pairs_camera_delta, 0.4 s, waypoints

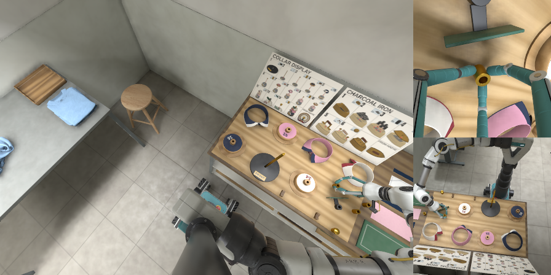R 720 269 966, -29 11 95, -72 -68 -14, 20, tips 0 -17 199, 12 7 199, -15 9 199. Base. Camera 1035, -1 -36 -93

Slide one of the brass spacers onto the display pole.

position x=-11 y=-21 z=-45 rotation rx=+0.0 ry=+0.1 rz=-0.1 grip=-16 thumb thumb_x=+0 thumb_y=+8 thumb_z=-2 index index_x=-10 index_y=-6 index_z=-4 middle middle_x=+13 middle_y=-8 middle_z=-5 | base forward=+0 left=+0 turn_left=+0.0
